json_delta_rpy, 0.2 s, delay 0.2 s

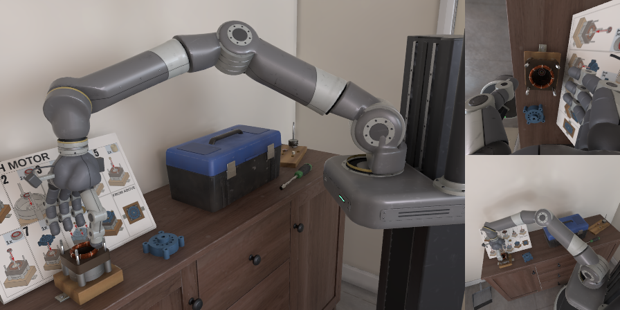R 757 107 138, 5 5 -100, 71 -71 0, 94, tips 0 -60 176, 30 57 178, 0 57 178, -30 57 178. Base. Camera 473 915 555, -7 -95 -31, -100 8 -3

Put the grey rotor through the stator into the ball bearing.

{"arm": {"position": {"x": 0.1, "y": -0.1, "z": 0.6}}}
